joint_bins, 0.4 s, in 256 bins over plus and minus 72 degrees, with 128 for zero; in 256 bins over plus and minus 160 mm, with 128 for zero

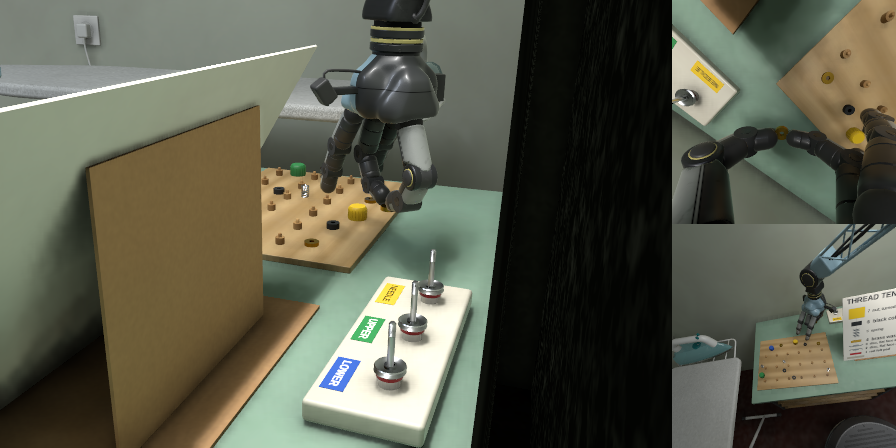R joints 8 51 33 97 -38 44 -86, 735 176 837, 0 -1 -100, -62 78 0, 10, tips 0 -20 158, 30 105 171, 0 13 161, -30 106 170. Torso joints 496. Camera 843 -566 1077, -21 92 -34, 97 23 2

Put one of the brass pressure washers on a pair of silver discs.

140 129 128 123 130 132 115 0 128 128 128 128 128 128 128 128 128 128 128 128 128
